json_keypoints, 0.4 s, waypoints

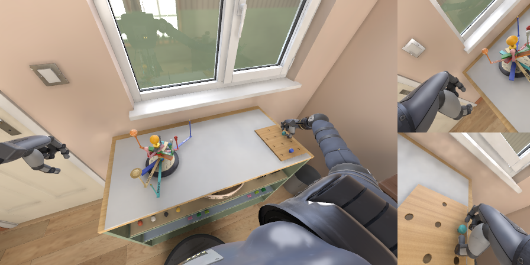R 406 -762 29, 2 -1 -100, 92 -40 2, 20, tips 17 22 106, 17 72 108, 7 44 74, -10 40 66, -21 39 59. L 501 252 270, 2 -1 -100, -94 33 -2, 20, tips 15 -22 125, 15 -72 126, 6 -43 74, -10 -40 66, -21 -39 60. Base. Head -26 46. Camera 123 -35 625, 63 -30 -72, -43 -90 0
{"right": {"points": [404.0, -760.4, 148.6, 387.5, -753.7, 28.2, 424.5, -769.6, 29.0], "thumb": [16.8, 22.4, 106.5], "index": [16.8, 71.7, 107.7], "middle": [6.5, 43.6, 74.4], "ring": [-10.3, 39.7, 66.0], "little": [-21.4, 39.2, 59.4]}, "left": {"points": [498.6, 253.1, 389.9, 482.2, 258.6, 269.5, 519.9, 245.2, 270.4], "thumb": [14.7, -22.4, 124.7], "index": [15.2, -71.8, 126.1], "middle": [5.9, -43.2, 73.6], "ring": [-9.7, -40.3, 65.7], "little": [-21.1, -39.0, 59.5]}, "base": [0.0, 0.0, 0.000], "head": [-0.449, 0.801]}

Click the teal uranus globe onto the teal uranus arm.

{"right": {"points": [403.9, -760.4, 143.8, 389.1, -754.4, 23.4, 422.8, -768.9, 24.1], "thumb": [16.9, 26.4, 106.4], "index": [16.8, 67.7, 107.7], "middle": [6.5, 43.7, 74.5], "ring": [-10.4, 39.8, 66.1], "little": [-21.2, 39.1, 59.3]}, "left": {"points": [498.3, 253.5, 389.8, 481.7, 259.0, 269.4, 519.6, 245.6, 270.3], "thumb": [14.8, -21.7, 124.7], "index": [15.0, -72.0, 126.0], "middle": [5.8, -43.4, 73.9], "ring": [-9.7, -40.3, 65.4], "little": [-21.8, -39.1, 59.2]}, "base": [0.0, 0.0, 0.001], "head": [-0.452, 0.801]}
